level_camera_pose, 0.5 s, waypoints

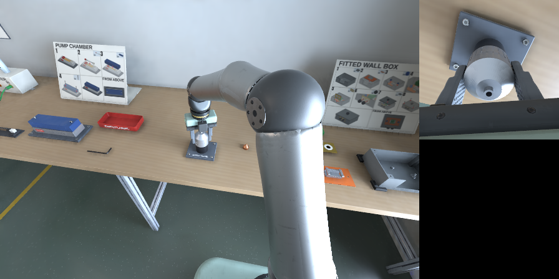R -33 518 511, 0 100 0, 97 0 23, 55. Base. Head 10 46. Camera 594, 0 72 70, 100 0 0
R492629378500600500597500523055 B500500500 E500500

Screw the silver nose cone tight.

R492629378500600500566500425045
